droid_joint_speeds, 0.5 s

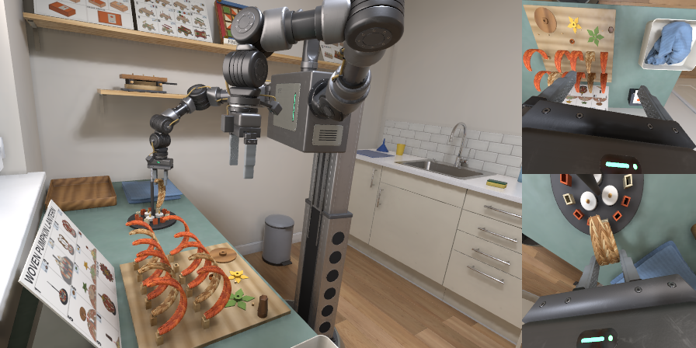R joints 87 36 -125 70 -54 9 -120, 578 -403 156, 0 -1 -100, 93 -38 1, 36. L joints 138 58 -133 118 -79 21 143, 430 430 441, 0 0 -100, 0 100 0, 110. Torso joints 878. Base. Camera 619 1059 598, -35 -90 -25, -94 34 7

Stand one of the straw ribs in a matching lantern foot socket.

[0.00, 0.00, 0.00, 0.00, 0.00, -0.01, 0.00, 0.54, 0.00, 0.00, 0.00, 0.00, 0.00, 0.00, 0.00, 0.00, 0.000, 0.000, 0.000, 0.000]
